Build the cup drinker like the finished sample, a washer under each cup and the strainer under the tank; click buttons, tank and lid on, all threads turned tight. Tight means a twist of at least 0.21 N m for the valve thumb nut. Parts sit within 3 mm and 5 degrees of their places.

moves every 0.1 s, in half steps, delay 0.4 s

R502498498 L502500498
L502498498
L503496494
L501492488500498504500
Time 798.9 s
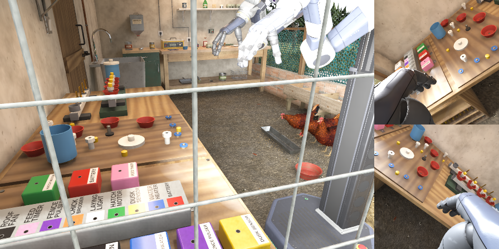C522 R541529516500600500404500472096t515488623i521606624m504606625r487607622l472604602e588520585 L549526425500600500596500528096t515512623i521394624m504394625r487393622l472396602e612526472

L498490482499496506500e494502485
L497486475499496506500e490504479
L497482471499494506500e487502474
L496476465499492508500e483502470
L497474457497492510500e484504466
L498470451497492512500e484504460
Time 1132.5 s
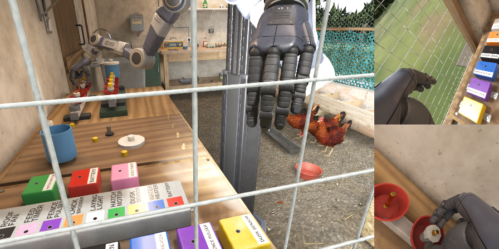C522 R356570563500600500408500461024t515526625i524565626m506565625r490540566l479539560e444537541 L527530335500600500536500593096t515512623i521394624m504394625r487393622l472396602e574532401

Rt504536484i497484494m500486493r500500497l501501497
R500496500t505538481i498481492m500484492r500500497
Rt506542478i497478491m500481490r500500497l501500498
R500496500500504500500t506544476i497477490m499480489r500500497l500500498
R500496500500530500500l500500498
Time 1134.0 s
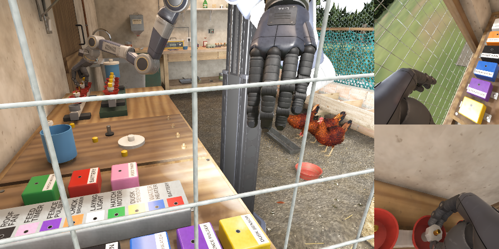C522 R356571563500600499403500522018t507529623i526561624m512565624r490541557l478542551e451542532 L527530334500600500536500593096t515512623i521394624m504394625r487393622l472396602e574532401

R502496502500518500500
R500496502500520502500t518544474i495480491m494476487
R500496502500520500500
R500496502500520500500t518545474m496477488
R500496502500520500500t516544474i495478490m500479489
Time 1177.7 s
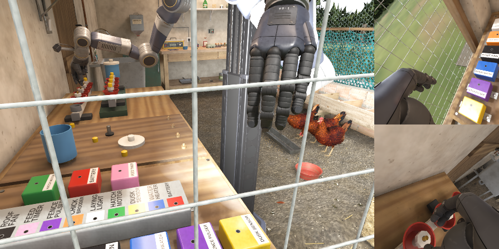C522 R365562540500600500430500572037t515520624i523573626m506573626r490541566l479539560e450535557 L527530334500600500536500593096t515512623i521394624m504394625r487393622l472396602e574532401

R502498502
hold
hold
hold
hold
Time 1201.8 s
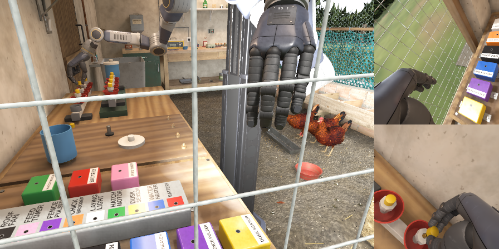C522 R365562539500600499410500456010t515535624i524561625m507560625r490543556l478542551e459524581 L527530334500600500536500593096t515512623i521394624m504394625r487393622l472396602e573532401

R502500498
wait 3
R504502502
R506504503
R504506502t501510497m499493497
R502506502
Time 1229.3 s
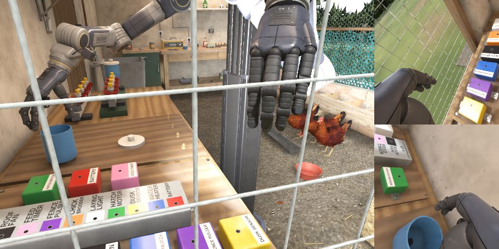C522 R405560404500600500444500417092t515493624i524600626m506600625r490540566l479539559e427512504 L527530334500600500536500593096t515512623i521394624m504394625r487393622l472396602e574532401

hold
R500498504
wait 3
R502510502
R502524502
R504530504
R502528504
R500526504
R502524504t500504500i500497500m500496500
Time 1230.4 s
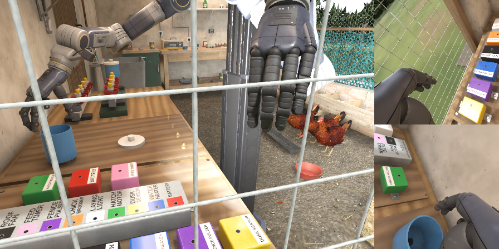C522 R405563404500600500444501417092t515493624i524600626m506600625r490540566l479539559e428513504 L527530334500600500536500593096t515512623i521394624m504394625r487393622l472396602e574532401

R502514502498498500500t500512500i500489500m500488500
R502506502t500511500m500488500
R500502504t500510500i500491500m500494500
Rt500503501i500501500m500499500
Rt500512501i499498501m500495500r500501498l500501498
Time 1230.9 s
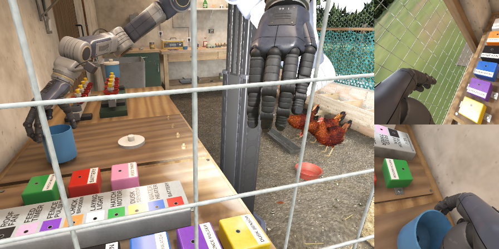C522 R405569404500600500445500416076t515501625i524592626m506592625r490540566l479539559e429516505 L527530334500600500536500593096t515512623i521394624m504394625r487393622l472396602e574532401

Rt501521500i499493500m500491499r500500497l501500497
R500496502t501522499i499490500m500489499r500500497l501500497
R500478504t501522499r500500497l501501497
R499458510i499489501m500488499r500500497l501500498e487484507
R489448541500502500500r500500497l500500498e480488534
R479448574500504502500r500500497l500500498e477498562
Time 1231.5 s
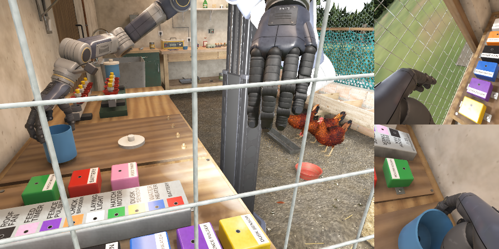C522 R405570404500600500445500416073t515503625i524592626m506591625r490540564l479539557e429516505 L527530334500600500536500593096t515512623i521394624m504394625r487393622l472396602e574532401

R470456599500506500500e482508585
R467462615t500521499r500501498l500501498e489510593
R464466621500504500500e497510598
R466470621500506500500e505510595
R466472621502506500500r499501498l500501499e512508592
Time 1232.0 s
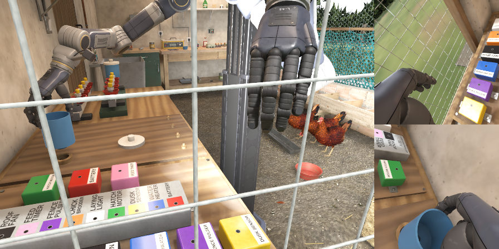C522 R402559415500600500443500418073t515503625i523592626m506591625r491540559l479540553e425515518 L527531334500600500536500593096t515512623i521394624m504394625r487393622l472396602e574532402

R464474621502504498500e518506589
R464478621500504498500e524504585
R464480623500506500500i500490500r500502499e531504584
R464484623e533502576
R464488619502504500500e536502569
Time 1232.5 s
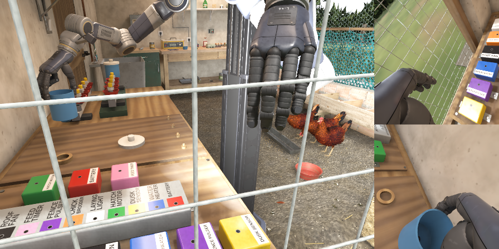C522 R392550447499600500439499421073t515503625i523591626m506591625r490541557l478541551e427518544 L527530334500600500536500593096t515512623i521394624m504394625r487393622l472396602e574532402

R468492607502504498500e534500556
R473498592500504498500e531502544
R480508566500504500500e527504531
R489514541
R496510520
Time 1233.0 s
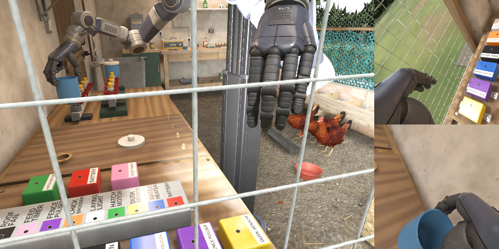C522 R381546482500600500436500423073t515503625i524591626m506591625r490543556l478541551e437519565 L527530334500600500536500593096t515512623i521394624m504394625r487393622l472396602e574532401

hold
hold
hold
hold
hold
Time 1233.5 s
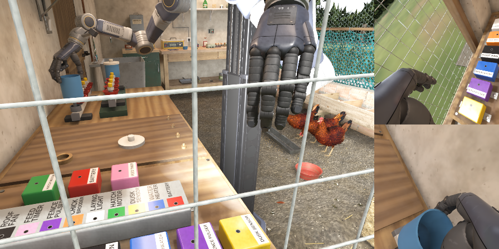C522 R378548492500600500434500424073t515503625i524591626m506591625r490543556l478541551e442521569 L527530334500600500536500593096t515512623i521394624m504394625r487393622l472396602e574532401

hold
R502498500
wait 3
R504510502t503535496i498483500m500482497
R504522502t504548490i498476499m500476495
R502524502t504549490i498475499m499475496
R502522502t504550489i498474498m499474495
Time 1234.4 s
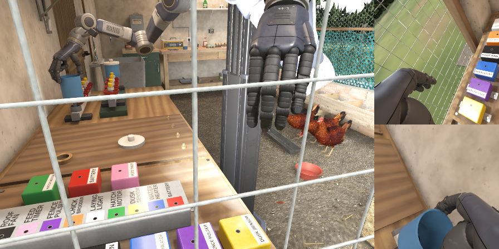C522 R378548492500600500434500424073t515503625i524591626m506591625r490543556l478541551e441520569 L527530334500600500536500593096t515512623i521394624m504394625r487393622l472396602e574532401

R502518502
R502516502
R502516502
R502516500
R502516500
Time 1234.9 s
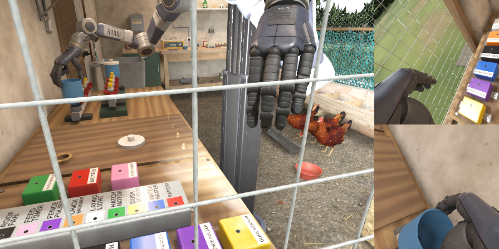C522 R378554492500600500435500424072t516504625i524591626m505591625r490543556l478541551e444523569 L527530334500600500536500593096t515512623i521394624m504394625r487393622l472396602e574532401

R502514500
R504520502
R502526502t502550488m501474495
R502534502
R502538502
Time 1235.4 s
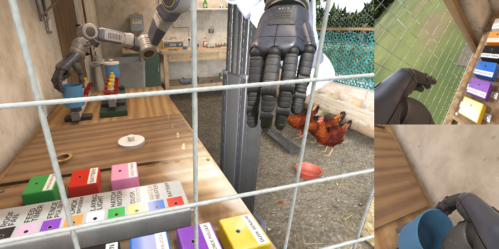C522 R378558492500600500434500425072t516504625i524591626m505591625r490543556l478541551e445525568 L527530334500600500536500593096t515512623i521394624m504394625r487393622l472396602e573532402

R502538502
R502536504
hold
hold
R502520502e500500502
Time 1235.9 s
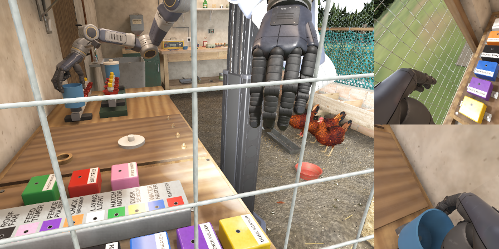C522 R378559492498600499434498425072t515503624i524590625m505590624r490543556l478541551e446526568 L528530334500600500536500593096t515512623i521394624m504394625r487393622l472396602e573532402

R502506502e496494504
R502500502e496494504
R504496502
R504494502
hold
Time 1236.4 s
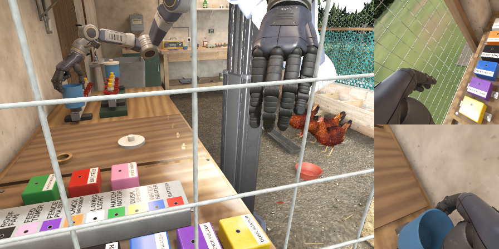C522 R378558492499600500434500425072t515503625i524590625m506590625r490543556l478541551e445525568 L527530334500600500536500593096t515512623i521394624m504394625r487393622l472396602e573532401

hold
Rt501527498i499488500m500487499
Rt500499500i500499500m500499500
Rt500498500i500501500m500501500
Rt500498500i500502500m500502500
Rt500497500i500503500m500503500
Rt500493500i500507500m500507500r500499502l500499502
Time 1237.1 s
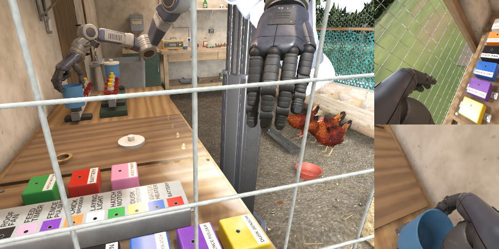C522 R378558492500600500434499425074t516502625i524591625m505591625r490543556l478541551e445525569 L527530334500600500536500593096t515512623i521394624m504394625r487393622l472396602e574532401

Rt500492500i500507501m501510500r500497503l501497503
Rt500495500m501505500r500498506l500498505
Rt500499500r500499504
Rl500500502
Rt500501500r500500502l501500502
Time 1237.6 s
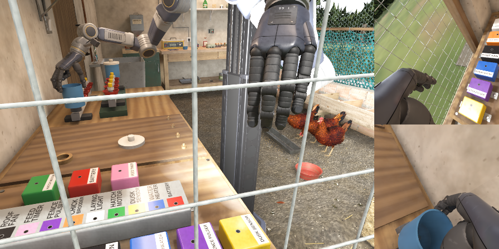C522 R378557492500600500434500424091t515494624i524600626m506599625r490541558l478540553e445525569 L527530334500600500536500593096t515512623i521394624m504394625r487393622l472396602e574532401

R502498500r500500502
Rr500500502l501500502
R502496502r500500502l500500502
R502486502r500500502
R502468500r500500502
R518466488t500508500i500494499m500491500
R544478467500498500500t500512500i500491499m500488500
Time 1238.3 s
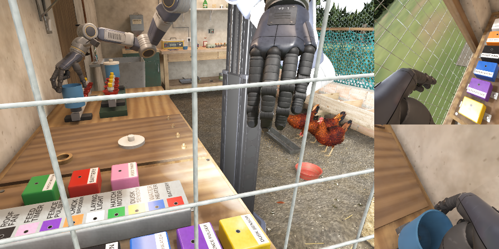C522 R378557492500600500434500424092t515493624i524601626m506601625r490540564l479539558e445524569 L527530334500600500536500593096t515512623i521394624m504394625r487393622l472396602e574532401

R569494446500496500500t500511500i500491499m500488500
R582506433500494500500t499510500i500489500m500488500e502518480
R587516429500494500500t499512500i500487500m500488500e503518474
R589522428500494500500t500511500i500488500m500488500e504524468
R589524430500494500500t500510500i500488500m500488500e502526462
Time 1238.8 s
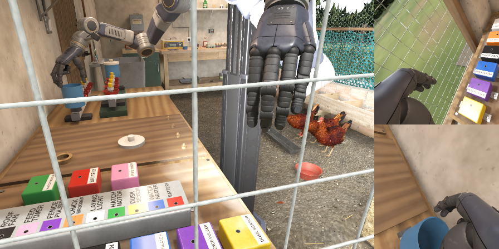C522 R384551487500600500435500424074t516503625i524592625m506591625r490540566l478539559e443525567 L527530334500600500536500593096t515512623i521394624m504394625r487393622l472396602e574532401

R587526429500494500500t500509500i500493500m500495500e503526458
R587526429500494500500t500504500i500495500m500496500e504526452
R587528429500494500500t500504500i500496500m500498500e504526450
R586532431498494500500t500504499i499497500e504524448
R586534431498494500500t501518495i499491498m500491497r500500498l500501498e504522444
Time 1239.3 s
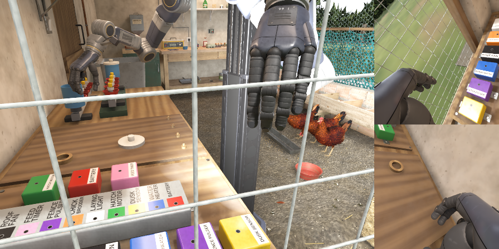C522 R410557465500600500440500420038t515520625i524573625m506571625r490540566l478539559e444531558 L527530334500600500536500593096t515512623i521394624m504394625r487393622l472396602e574532401

R584536433500494500500t501506498i500497499m500497499r500500499l501500500e505518440
R582536435500494500500t500496501i500502500m500502501r500500501e507516438
R575538440500494500500r500500501l500500501e511514443
R564538449498496500500e510512451
R549534463498498500500e510508465
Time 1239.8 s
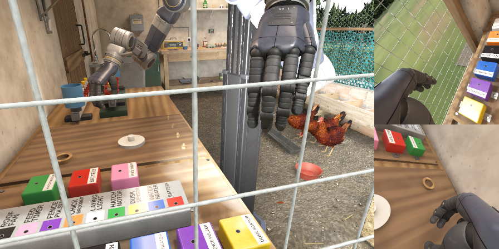C522 R434566445500600500445500417016t516533622i523565624m506565623r490540565l479539558e445537542 L527530334500600500536500593096t515512623i521394624m504394625r487393622l472396602e574532401

R531528477498498500500
R517520490
hold
hold
hold
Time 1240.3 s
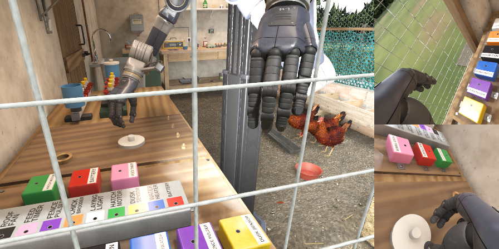C522 R449576432500600500448500415030t515524624i523569625m506569625r490540566l478539559e448540531 L527530334500600500536500593096t515512623i521394624m504394625r487393622l472396602e574532401

hold
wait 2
R498500504
hold
hold
R502498502
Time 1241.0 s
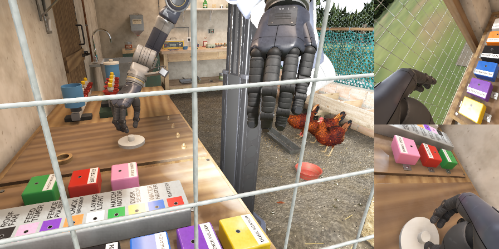C522 R450577431500600500448500415030t515524624i523569625m506569625r490540566l478539559e449540531 L527530334500600500536500593096t515512623i521394624m504394625r487393622l472396602e573532401

R502500502
R502514502
R502532504
R502536504
R502532504t500504500i500497500m500496500
R502520504t500511500i500490500m500489500
R500508502t500508500i500492501m500495500
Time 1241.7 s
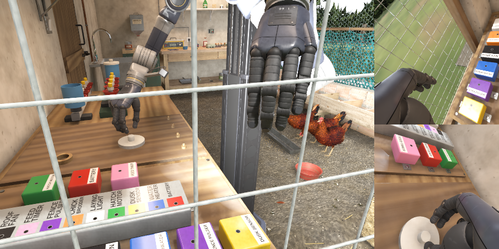C522 R450580431500600500448500415030t515524624i523569625m506569625r490540566l478539559e450541531 L527530334500600500536500593096t515512623i521394624m504394625r487393622l472396602e573532401

Rt500506499i500499500m500497499
Rt501511496i499498498m500496497r500500497l501500498
Rt502518494i499493497m499491496
Ri499492497r500500497l501500497
R500496504i499491497m500490496r500500497
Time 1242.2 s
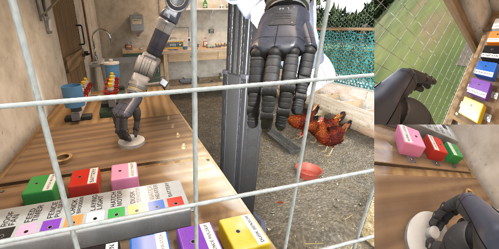C522 R450586432500600500448500415017t515531625i524562626m506563626r490540566l478539559e452542532 L527530334500600500536500593096t515512623i521394624m504394625r487393622l472396602e574532401

R495478509t501516494r500500497l501500498
R484458518r500500497l500500498e481490508
R460442536500502500500i499492498r500500497l500500498e475484523
R439434553500504498500e477482540
R424430568500506498500m499491497r500501497l500501498e478478552
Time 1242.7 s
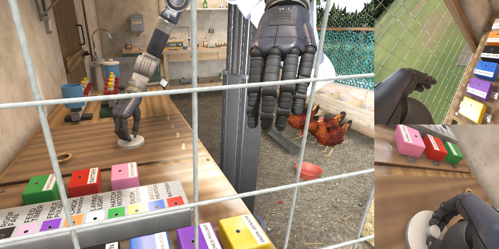C522 R450585432500600500448500415014t515533624i523562624m506562625r490540562l479539556e452542533 L527530334500600500536500593096t515512623i521394624m504394625r487393622l472396602e574532401

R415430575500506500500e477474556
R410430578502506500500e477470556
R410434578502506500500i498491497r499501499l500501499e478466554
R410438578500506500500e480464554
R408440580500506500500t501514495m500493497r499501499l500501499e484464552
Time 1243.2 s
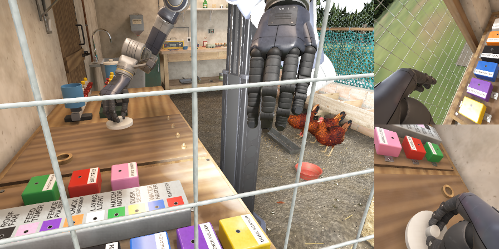C522 R432567446500600500444500417013t515534623i524563625m506561625r491541557l479540552e446537545 L527530334500600500536500593096t515512623i521394624m504394625r487393622l472396602e574532401

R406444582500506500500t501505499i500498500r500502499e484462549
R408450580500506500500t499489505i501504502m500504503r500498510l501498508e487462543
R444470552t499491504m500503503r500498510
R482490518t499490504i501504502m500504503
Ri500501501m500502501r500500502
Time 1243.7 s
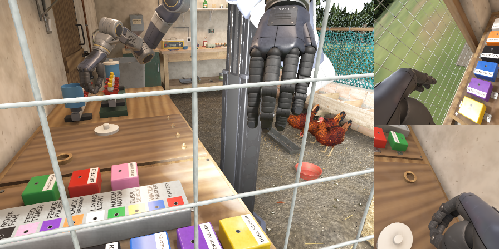C522 R407550468500600500440500420000t516547619i523556623m506554622r490542556l478542551e441527560 L527530334500600500536500593096t515512623i521394624m504394625r487393622l472396602e574532401

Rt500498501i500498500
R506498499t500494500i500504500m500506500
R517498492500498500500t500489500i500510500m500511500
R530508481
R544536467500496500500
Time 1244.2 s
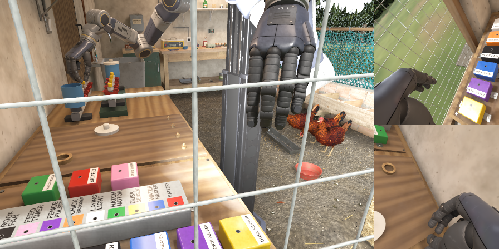C522 R399546474500600500438500421009t515535624i524560625m506558626r490540566l479539559e440524563 L527530334500600500536500593096t515512623i521394624m504394625r487393622l472396602e574532401

R555564458500494500500
R562584455500494502500e537542480
R559592457500494502500e542540481
R550588466500494500500e540536483
R537576474e534528486
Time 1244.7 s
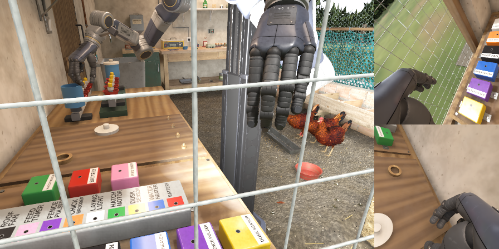C522 R406551469501600500440500420029t515525625i524569625m506569626r490540566l479539559e443529559 L527530334500600500536500593096t515512623i521394624m504394625r487393622l472396602e574532401

R522558484498498500500
R513540493
R506518501500498500500
R502504502
hold
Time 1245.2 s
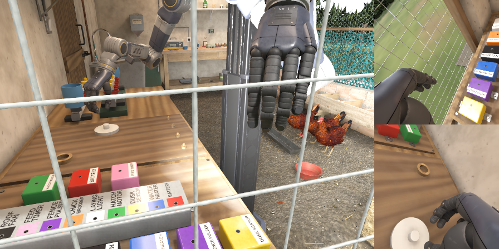C522 R420575458500600500444500417030t515524625i524570625m506569626r490540566l479539559e453538555 L527530334500600500536500593096t515512623i521394624m504394625r487393622l472396602e573532402

hold
R502514504
R501530506
R499534506
R500530504t500505500i500496500m500495500
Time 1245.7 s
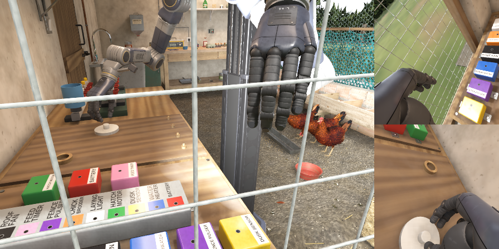C522 R420578458500600500445500416030t515524625i524570625m506569626r490540566l479539559e454538555 L527530334500600500536500593096t515512623i521394624m504394625r487393622l472396602e573532402

R502518502t500506500i500489500m500489500
R502508502t500506500m500494500
Rt500505500i500494500m500494500
Rt500501499i500499499m500499499
Rt501510497i499495498m500495498r500500499l500500499
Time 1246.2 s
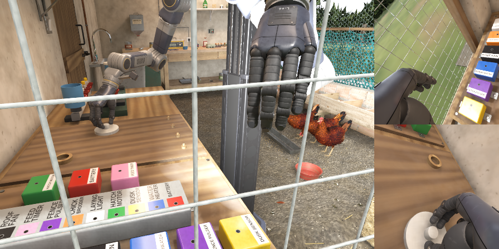C522 R420586458500600500445500416018t515529625i524563626m506562626r490540566l479539559e457540555 L527530334500600500536500593096t515512623i521394624m504394625r487393622l472396602e573532402

Rt502518494i498491497m500492496r500500497l500500497
hold
Rr500500497l501501497
Rr500500497
R502500500l501501498
Rr500500497l500500498
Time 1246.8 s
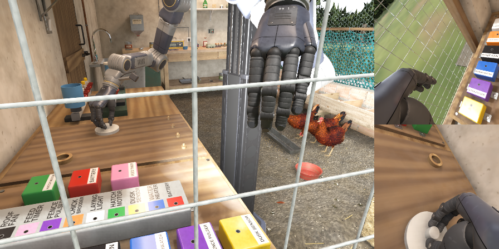C522 R420586458500600500445500416014t515531624i523560625m506560625r490540563l479539557e457540555 L527530334500600500536500593096t515512623i521394624m504394625r487393622l472396602e573532401

hold
Rr500501497l500500498
hold
R500486502
R500464504500502500500r500501499l500501499
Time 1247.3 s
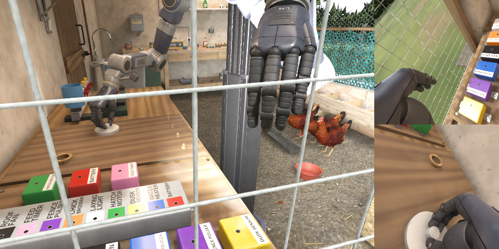C522 R420586458500600500445500416014t515531624i523560625m506560625r490540560l479540554e457540555 L527530334500600500536500593096t515512623i521394624m504394625r487393622l472396602e573532402

R495434507
R486406515500504500500e463478504
R473390525500506500500r499501499l500501499e451468508
R455386539500506500500t502517495i499491497m499492497e448460516
R437396553500506500500t502519493i499489496m499491496r500501499e451454525
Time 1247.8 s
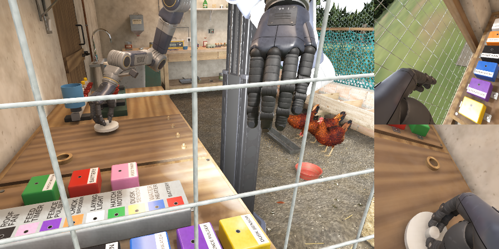C522 R420578459500600500444500417014t515531624i523560625m506560625r490542557l478541552e455539555 L527530334500600500536500593096t515512623i521394624m504394625r487393622l472396602e573532402

R422412563500506500500t502522493i498488496m499490496e460452532
R411432574500508500500t503523492m500489495e474456537
R402450581500508500500e484462536
R404472582500506500500t502519493i498489496m500491496e492470533
R411492574500506500500t502516495i498490497m500492497e499478526
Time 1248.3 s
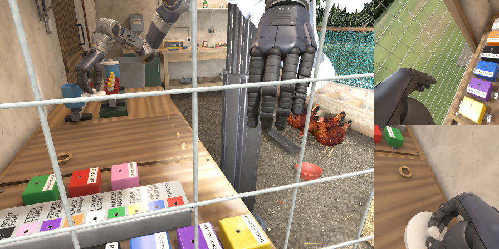C522 R406550470500600500440500420013t515532624i524560625m506559625r490543556l478542551e443528561 L527530334500600500536500593096t515512623i521394624m504394625r487393622l472396602e573532402

R429508558t502519494i498489496m500491496e502490516
R455522539500504502500t502521492i498488495m499489495e507500507
R477520522t503522492
R493510507t502519493i498490496m499491495
Rt502515495i498492497m500493497
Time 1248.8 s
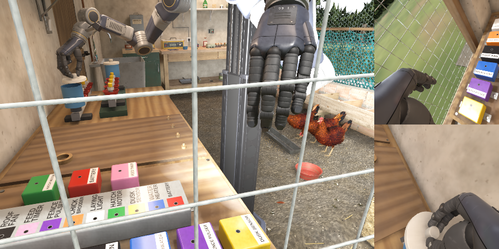C522 R381544490501600500435500424013t515532624i524560626m506560625r490543556l478542551e441521568 L527530334500600500536500593096t515512623i521394624m504394625r487393622l472396602e573532402

hold
hold
hold
R502504500t502518494i498490497m500492496
R502508498t503520493i498489496m500491496
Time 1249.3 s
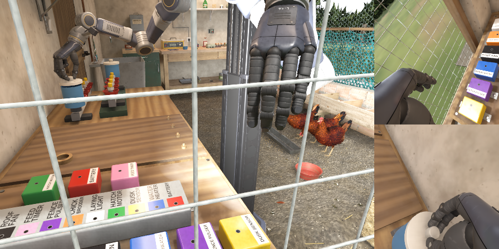C522 R378547492500600500434500425013t515531624i524560625m506559625r490543556l478542551e442521569 L527530334500600500536500593096t515512623i521394624m504394625r487393622l472396602e573532402

R500510500
R500510500
R502510502
R502510502
R502512504
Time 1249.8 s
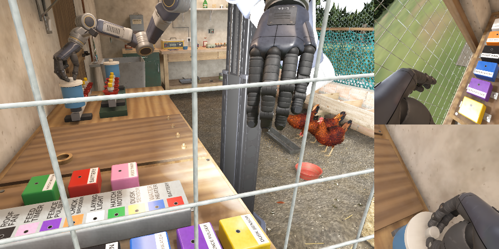C522 R378549492500600500434500425013t515532624i524560625m506559625r490543556l478542551e442522568 L527530334500600500536500593096t515512623i521394624m504394625r487393622l472396602e573532402

R502514502
R502518502t502522492i497488496m500490495
R502524502t503525491i497487495m500489495
R502530502t503528489i497486494m499487494
R502536502t503529488m499486494
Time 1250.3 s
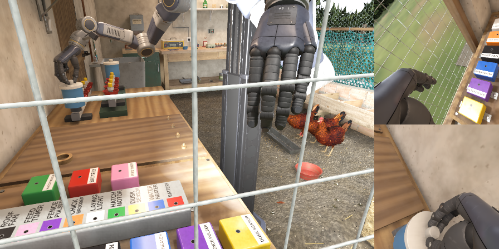C522 R378551492499600500434499425013t515532624i524559625m506559625r490543556l478542551e443523568 L527530334500600500536500593096t515512623i521394624m504394625r487393622l472396602e573532402

R502536502i497486495
hold
hold
R500520502
R502506502
